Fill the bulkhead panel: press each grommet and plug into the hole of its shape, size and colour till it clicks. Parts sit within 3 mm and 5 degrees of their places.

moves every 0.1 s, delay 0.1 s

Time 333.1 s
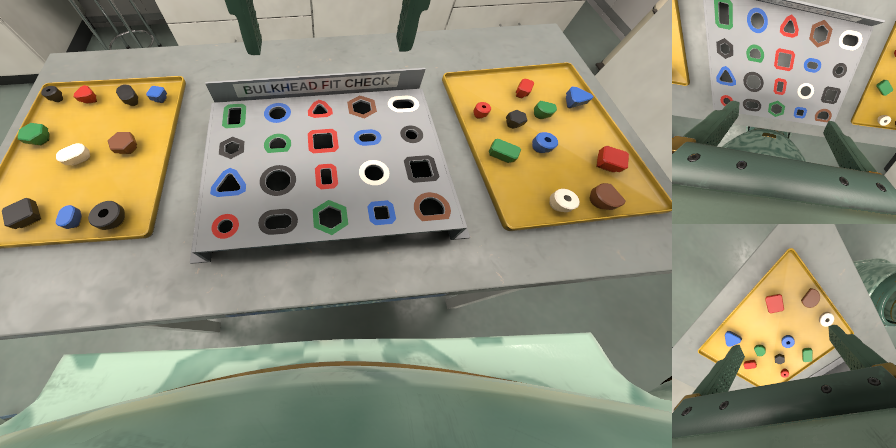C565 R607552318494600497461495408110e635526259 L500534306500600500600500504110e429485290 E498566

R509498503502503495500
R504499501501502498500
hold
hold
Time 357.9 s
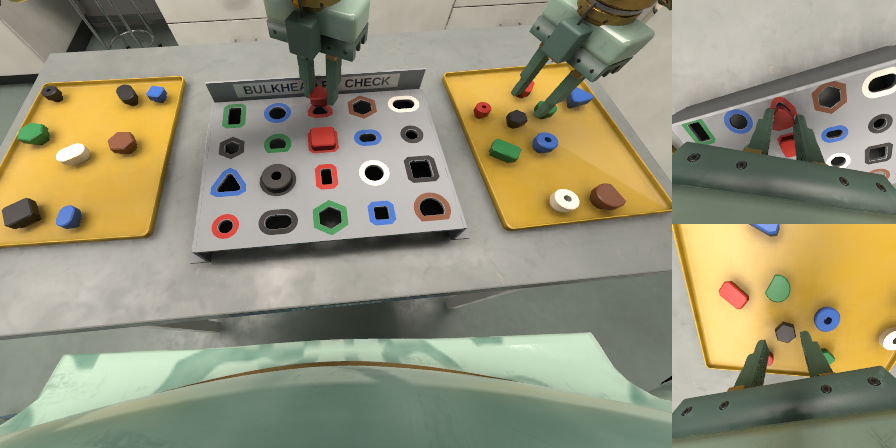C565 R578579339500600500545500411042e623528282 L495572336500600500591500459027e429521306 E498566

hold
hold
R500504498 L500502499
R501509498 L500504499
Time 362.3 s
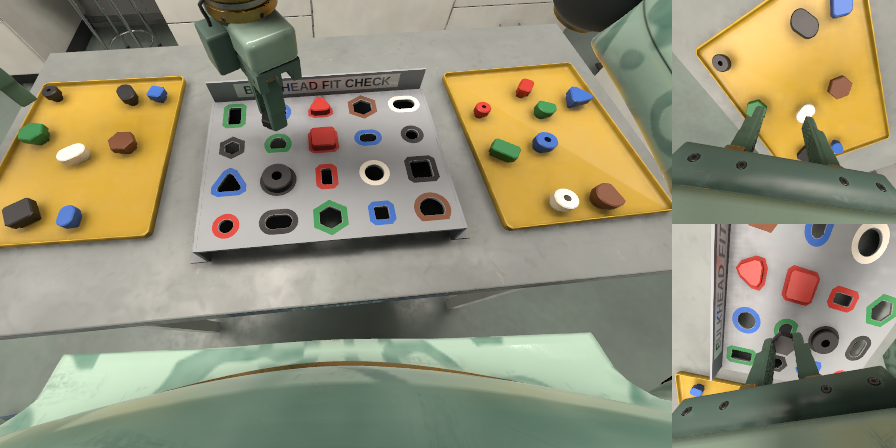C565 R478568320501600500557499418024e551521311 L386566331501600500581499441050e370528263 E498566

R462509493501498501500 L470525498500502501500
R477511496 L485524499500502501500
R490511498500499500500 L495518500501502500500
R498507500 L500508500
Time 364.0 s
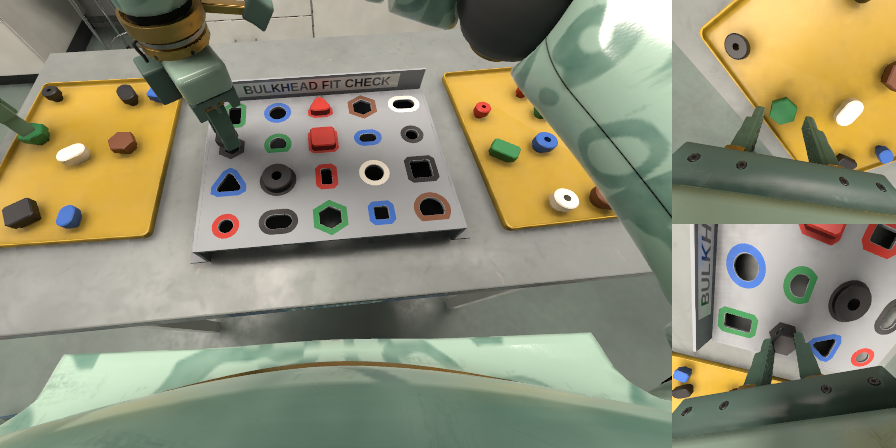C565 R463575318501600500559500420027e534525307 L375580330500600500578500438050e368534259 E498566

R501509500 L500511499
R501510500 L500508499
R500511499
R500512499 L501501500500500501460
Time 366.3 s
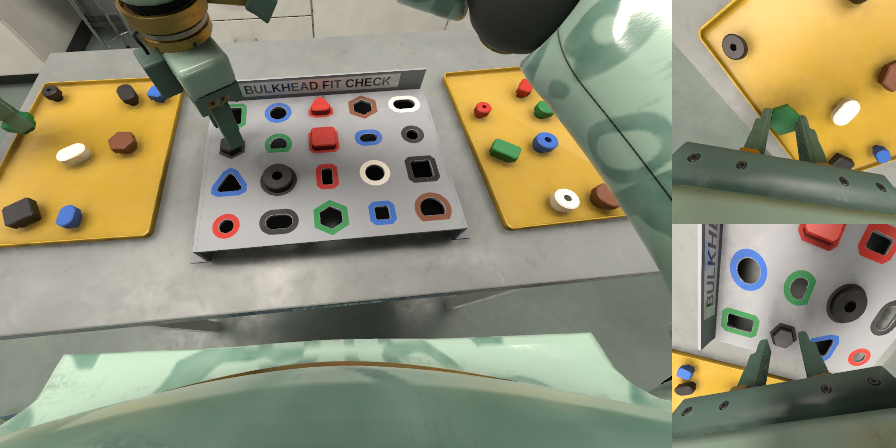C565 R465571318500600500560500420037e535523307 L377576330500600500578500438031e368534258 E498566

R536488509500495500500 L538474488499503500500
R540495510500494500503 L546486484499503499500
R541498511500494500500e539502506 L549494483499503499500
R541499510500495499500 L551498482500503499500
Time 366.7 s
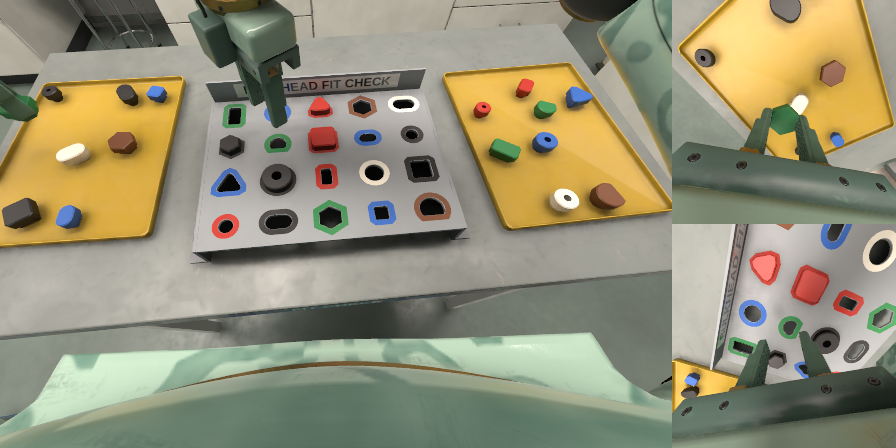C565 R481566322499600501566501425040e550519311 L394567324500600500576501435031e368530258 E498566

R541500510500495499500 L551500482500503499500
R540500510500494500500 L551500482499503499500
R540500510500494500500 L551500483499503500500
R540499510500495499500 L551500483499503500500
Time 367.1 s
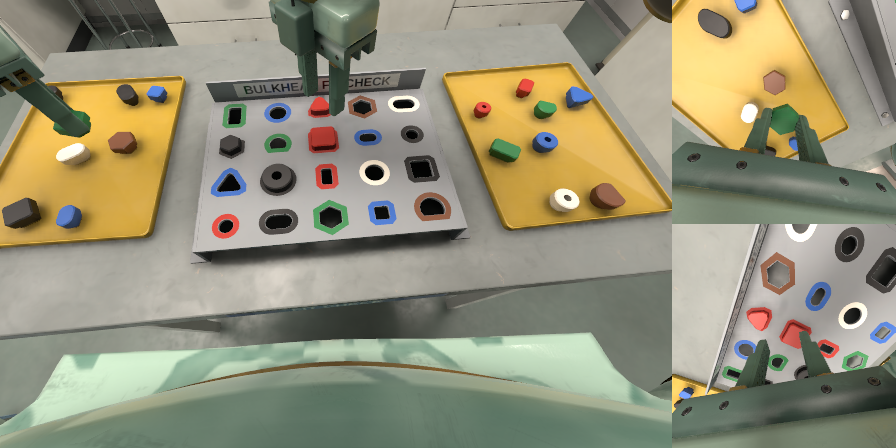C565 R499567327499600500572501431040e567520311 L416567317499600500572501431031e370528262 E498566

R540499510500495499500 L551500482500503499500
R540499509500494500500 L550499482500502499500
R541500509500494500500 L550499482499503499500
R541500510500495499500 L551500483499503499500
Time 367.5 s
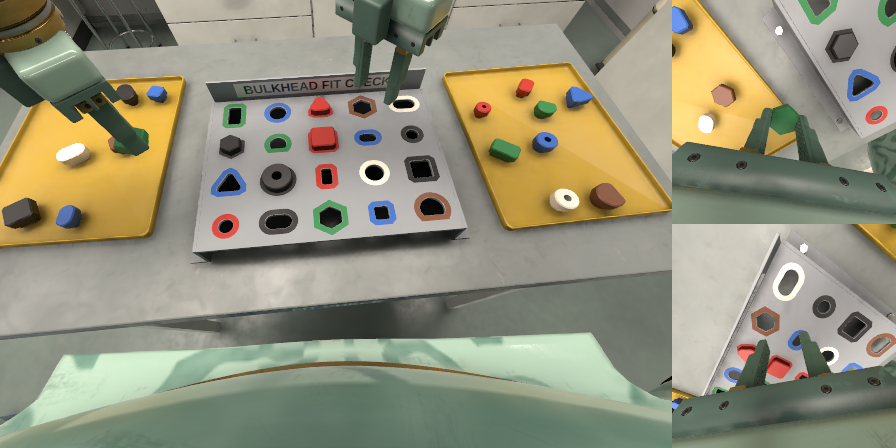C565 R517566331499600500578501438040e583519308 L438566309499600500570501428031e376525272 E498566

R540499511500495499500 L551500483500503499500
R539499510500495499500 L550499483500503499500
R540499509501495500500 L551500483500503499500e538493532
R541499510501494500500 L551500482500503499500e543494531
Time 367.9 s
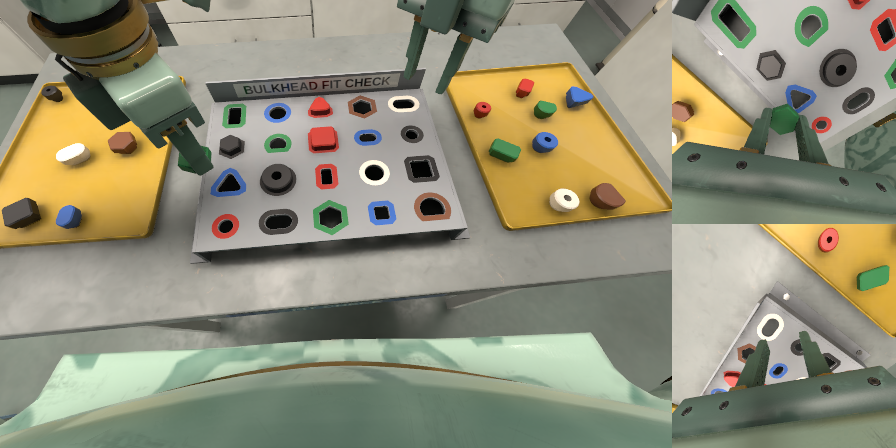C565 R535566336500600500583500444040e597518303 L460566302499600500566500425031e388519285 E498566

R541499510500494499500 L552500482500503499500
R540501510500495499500 L551500483500503499500
R539504510500495500500 L550500483500503499500
R536512509500494500500 L549502483500503499500
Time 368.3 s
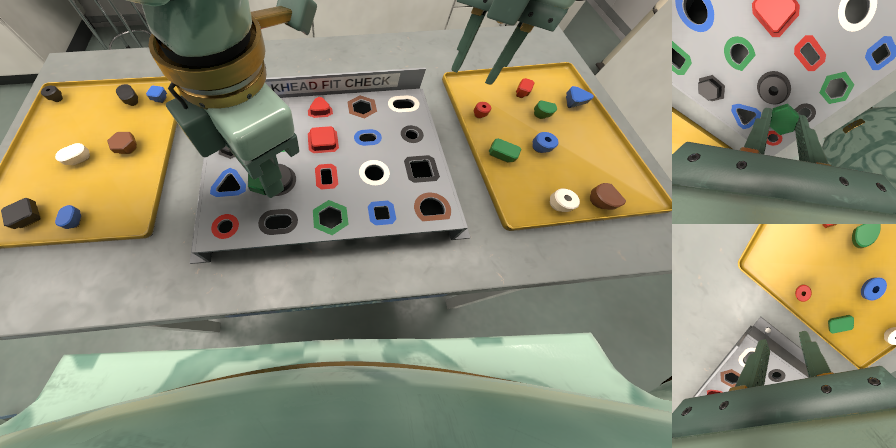C565 R553567341500600500587500452040e607518296 L483567295499600500563501422031e408515298 E498566

R530522507501494499500 L544507485500503499500e546503514
R520525505501496499500 L531511490500502499500
R509521502500497500500 L517512494500502499500
R502513500500498500500 L507509497
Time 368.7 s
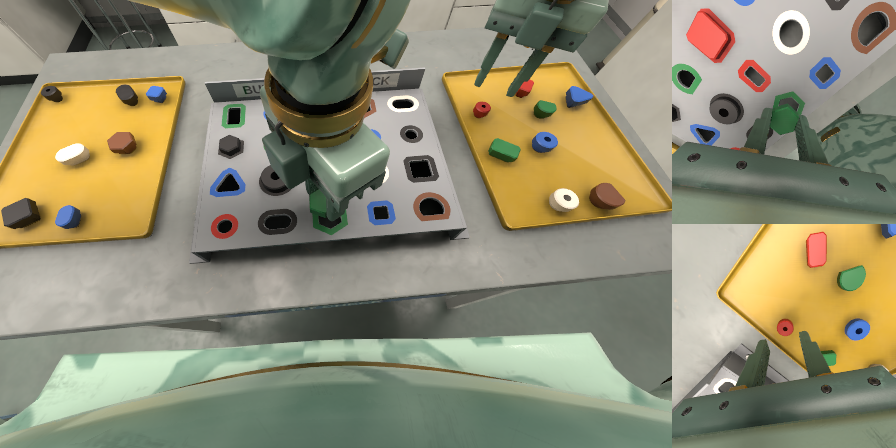C565 R565576344500600500591500458040e614522291 L499570289499600500560501420031e427515304 E498566

L502504498
hold
hold
hold
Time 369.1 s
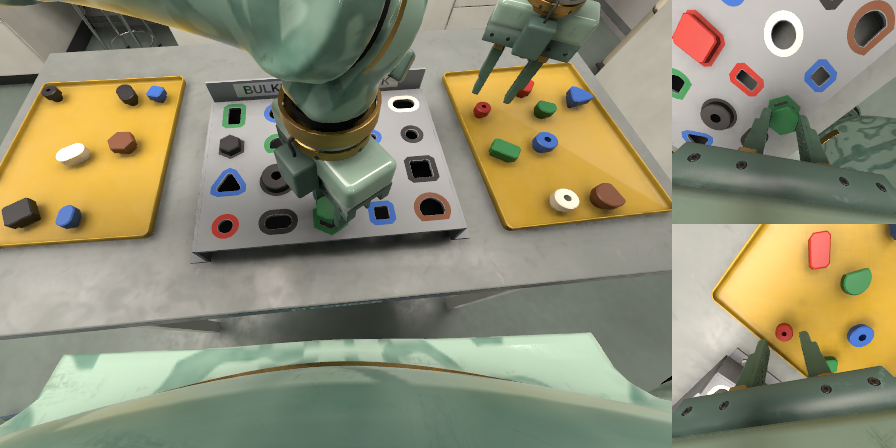C565 R565579344500600500591500460040e614524291 L500572289500600500559500419034e429517305 E498566

hold
hold
L500500500
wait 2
R500500499
hold
R500500500
R500504499 L499502499
R500509499 L499505499
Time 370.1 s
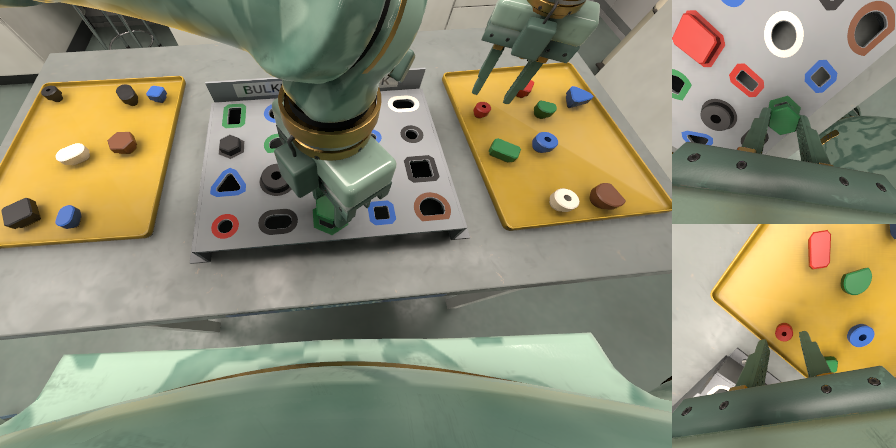C565 R565579344500600500591500460040e614524291 L500572289500600500559500419035e429517305 E498566

R501512499 L499506499500501500500
R501514499 L499507499
R500512499 L500509499
R500508500 L500511499
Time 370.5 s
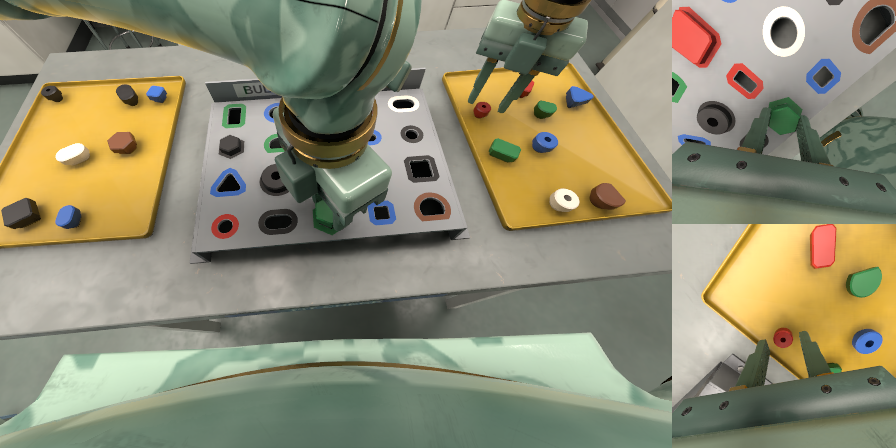C565 R565584343500600500592500460040e615527291 L499575289500600500558500419035e429519305 E498566

L500511499
R500501500500500500460 L500511499
L500508499
R500501500 L500503499
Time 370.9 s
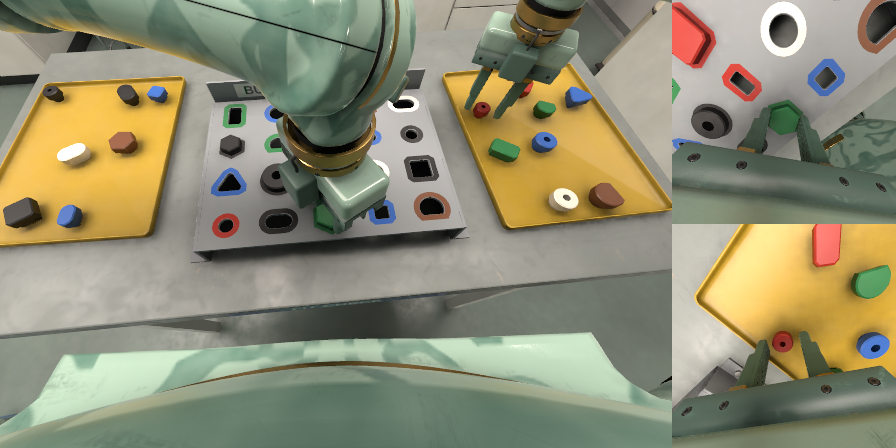C565 R565587344500600500592500460038e615528292 L500577289500600501558501419035e429521306 E498566

L500500499
L500497499
L500496499
hold
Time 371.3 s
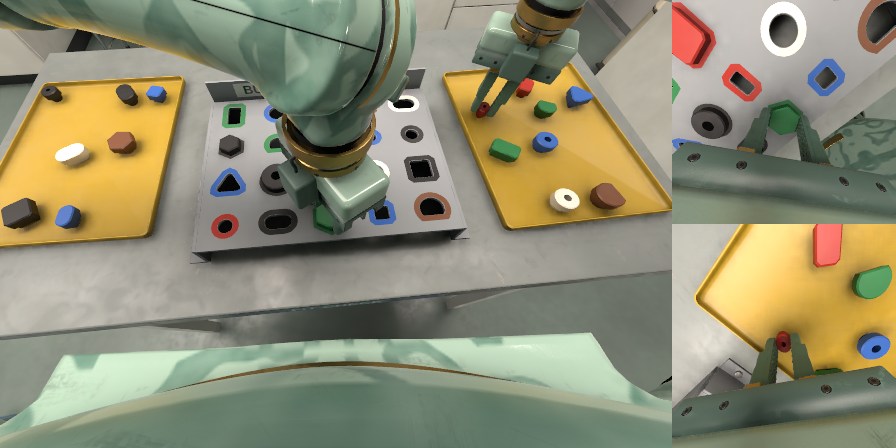C565 R565586343500600500592500460018e615528291 L499577289500600501558501419035e429520305 E498566

hold
L500496499499500500510
hold
hold
hold
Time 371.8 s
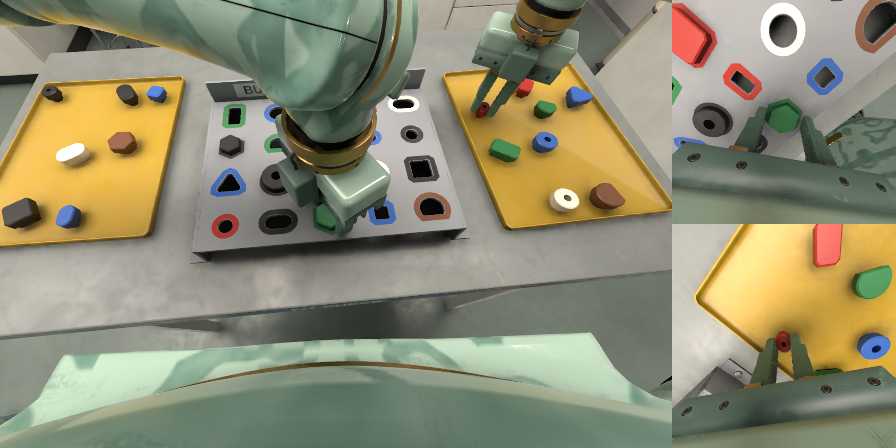C565 R565586343500600500592500460018e615528292 L499576289500600500558500419045e429519305 E498566

R499495500 L500496500
R499484499 L500488500e499495499
R495471496 L491483500
R488461492 L476482500
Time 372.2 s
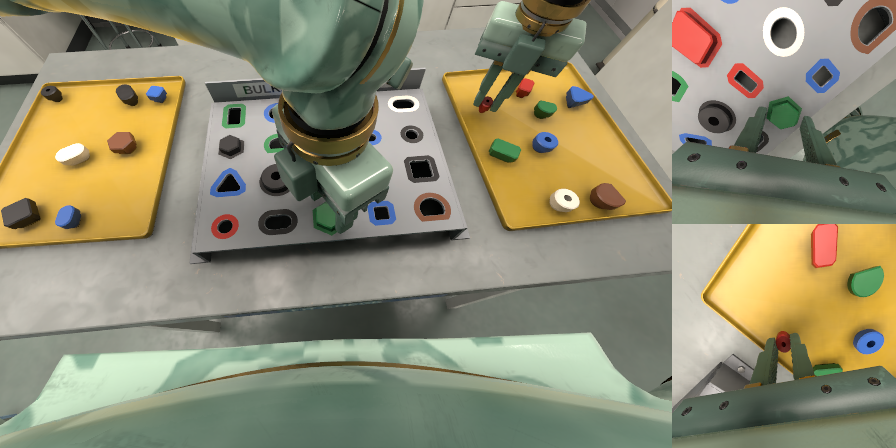C565 R565582343500600500591500460018e614527291 L499573289500600500558500419045e429518305 E498566

R477464486 L463487500
R466475480 L456494501
R460486477 L454498501499500500505e451508483
R458494475 L452499501e450509478
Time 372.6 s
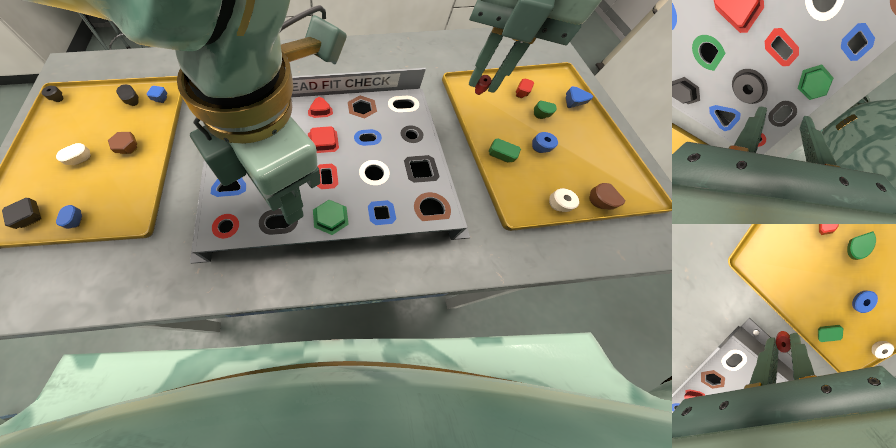C565 R553569337500600500591500460018e611520293 L482568290500600500558500419045e413515300 E498566

R457499474 L452500501e453509474
R457500474 L453500501
R457500474 L453500501
R457500474 L453500501
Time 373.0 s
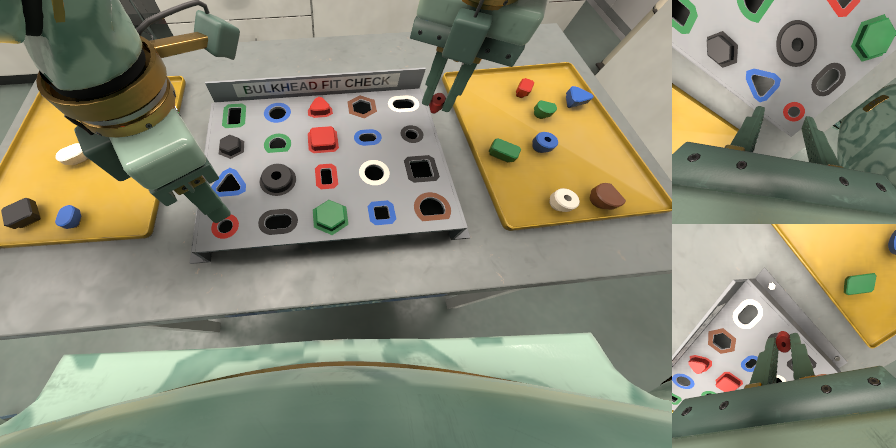C565 R534568325500600500591500460018e602519299 L461568290501600500558499419050e391519288 E498566

R457499474 L453500502
R457499474 L452500501
R457500474 L452500501
R457500474 L453500502
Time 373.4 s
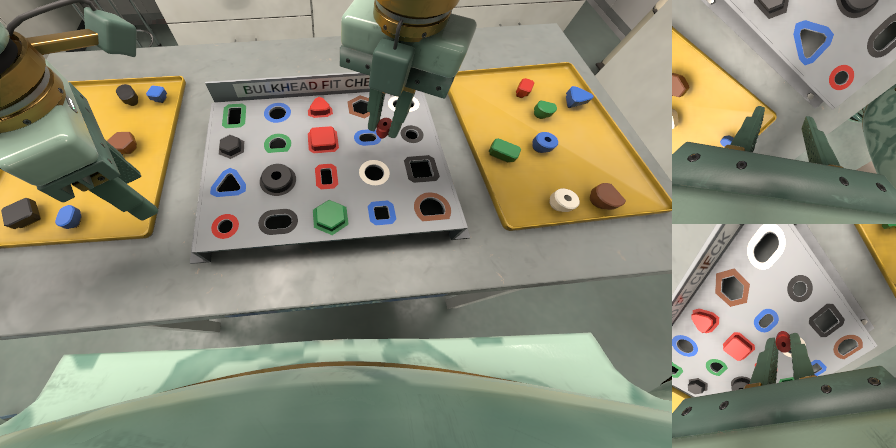C565 R515568314501600501591500459018e588519307 L440568291501600500558499419050e374524269 E498566

R457500474 L453500502
R457500474 L453500502
R456499474 L452500502
R457499474 L452500501500500500500
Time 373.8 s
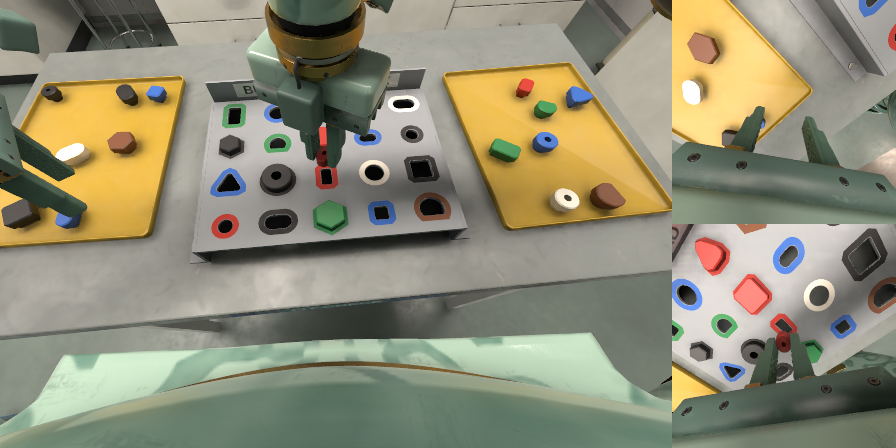C565 R495568303501600501591500460018e569520311 L419568292500600500558500419050e365528249 E498566

R458500474 L453501501
R457500474499500501500 L453502502
R460503476 L455507502
R464507478 L460516501
